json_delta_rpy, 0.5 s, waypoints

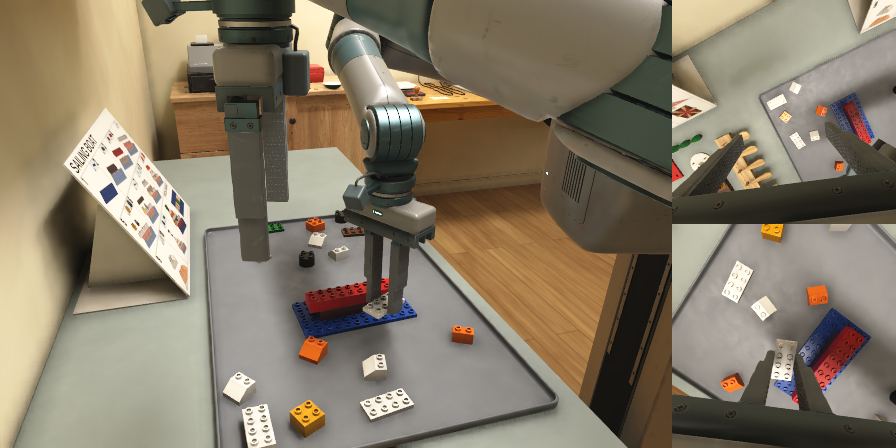R 437 169 872, 0 1 -100, 73 -68 0, 31. L 573 350 1091, 0 0 -100, 0 -100 0, 128. Camera 487 804 1295, 3 -91 -42, -100 -4 0

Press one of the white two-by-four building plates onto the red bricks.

{"right": {"position": {"x": 39.6, "y": -53.0, "z": 12.1}, "rotation": {"roll": -0.4, "pitch": 0.1, "yaw": -22.6}, "grip": 0.16}, "left": {"position": {"x": 0.0, "y": 0.1, "z": 0.0}}}
